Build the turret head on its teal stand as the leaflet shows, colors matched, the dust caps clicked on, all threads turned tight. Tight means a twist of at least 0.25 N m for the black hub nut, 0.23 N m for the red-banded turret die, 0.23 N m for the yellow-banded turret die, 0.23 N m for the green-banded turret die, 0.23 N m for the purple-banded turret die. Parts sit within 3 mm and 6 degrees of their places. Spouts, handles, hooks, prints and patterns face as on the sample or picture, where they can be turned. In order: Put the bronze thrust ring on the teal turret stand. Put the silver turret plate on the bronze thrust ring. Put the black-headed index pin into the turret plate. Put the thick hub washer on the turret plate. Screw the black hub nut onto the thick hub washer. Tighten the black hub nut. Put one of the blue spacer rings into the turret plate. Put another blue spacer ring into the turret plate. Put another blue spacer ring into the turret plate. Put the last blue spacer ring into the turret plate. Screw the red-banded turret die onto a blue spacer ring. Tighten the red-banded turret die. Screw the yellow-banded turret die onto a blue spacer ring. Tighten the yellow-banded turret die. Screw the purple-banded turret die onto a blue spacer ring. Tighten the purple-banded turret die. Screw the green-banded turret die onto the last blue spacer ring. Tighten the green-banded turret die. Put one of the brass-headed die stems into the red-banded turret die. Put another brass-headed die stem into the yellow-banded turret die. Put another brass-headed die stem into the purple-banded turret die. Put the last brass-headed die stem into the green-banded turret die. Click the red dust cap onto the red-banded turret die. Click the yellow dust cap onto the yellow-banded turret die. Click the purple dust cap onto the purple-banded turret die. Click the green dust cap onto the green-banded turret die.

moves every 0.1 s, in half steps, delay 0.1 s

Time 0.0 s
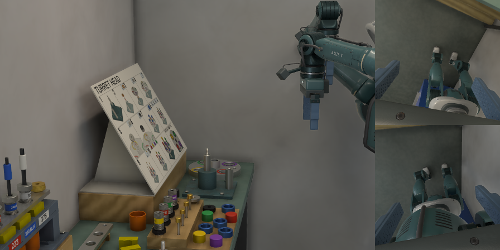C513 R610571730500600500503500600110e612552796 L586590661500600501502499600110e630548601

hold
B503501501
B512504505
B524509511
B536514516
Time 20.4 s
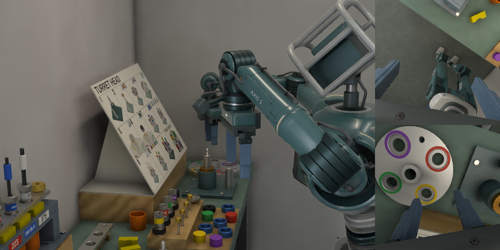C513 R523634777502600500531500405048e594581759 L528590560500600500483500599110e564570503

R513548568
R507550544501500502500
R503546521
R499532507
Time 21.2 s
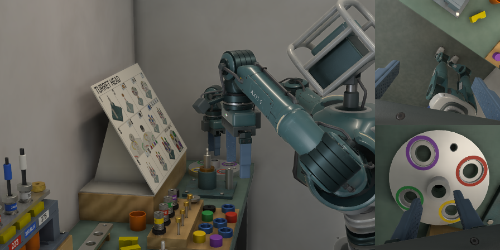C513 R525647790500600500532500405048e593586760 L528590560500600500483500599110e564570503

R501516497
R503532496
R503544496
R502544499498500501500
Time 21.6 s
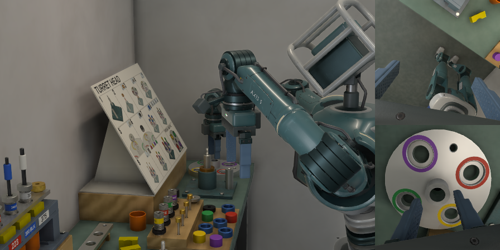C513 R526651789500600501531500405048e594587760 L528590560500600500483500599110e564570503

R500540500
R500530500
R499518498
hold
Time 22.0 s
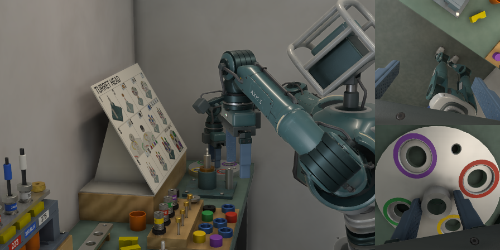C513 R526659789500600500531500405048e593589760 L528590560500600500483500599110e564570503

R500500500
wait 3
R500500500500500500482
hold
hold
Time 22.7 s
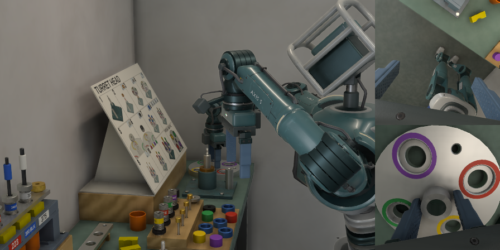C513 R526659789500600500531500405043e593590760 L528590560500600500483500599110e564570503

hold
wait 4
R499484498
R499466494
R495436482
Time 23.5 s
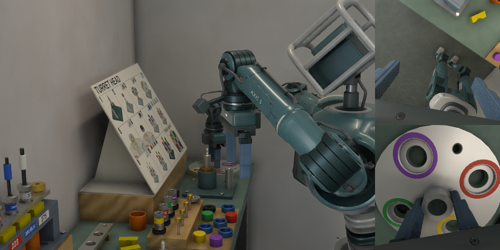C513 R526659789500600500531499405040e593590760 L528590560500600500483500599110e564570503

R494416464
R491402452501498502500
R490402446
R489404444500498500500
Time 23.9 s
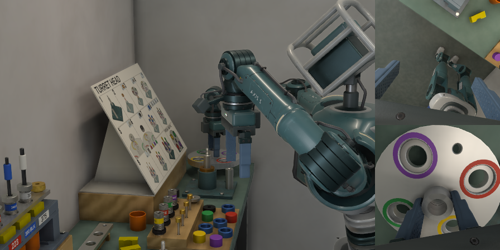C513 R525645783500600500532500405040e596586760 L528590560500600500483500599110e564569503

R490406441500498500500
R490410437
R489416431500498500500
R486428423500496500500
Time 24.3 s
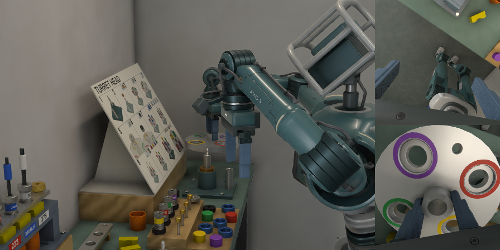C513 R523627771500600500533500406040e596582759 L528590560500600500483500599110e564569503

R484440415498496501500
R485452408498496501500
R486462405500496500500e481472487
R487484416500496500500e482478489
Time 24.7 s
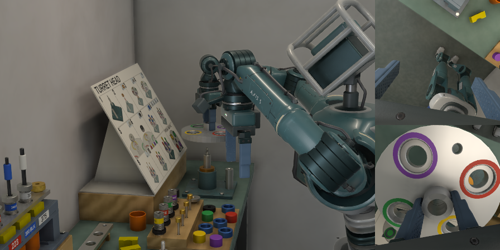C513 R519615754500600500535500406040e592577758 L528590560500600500483500599110e564569503

R488502429e482490492
R493518458500498500500e492502498
R498524485e498504501
R502516499
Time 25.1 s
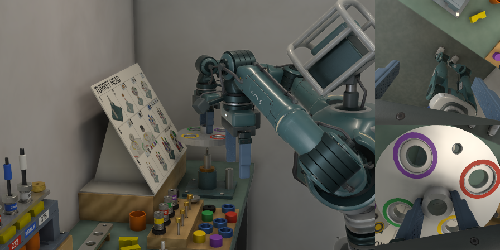C513 R517615740500600500537500407040e588574756 L528590560500600500483500599110e564570503

hold
hold
hold
hold
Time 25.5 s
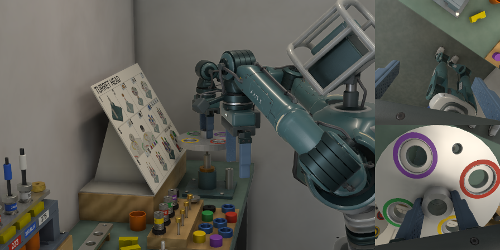C513 R517618740500600500537500407040e589575756 L528590560500600500483500599110e564569503

hold
R502492499
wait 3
R501502497
R502516495
R502530495
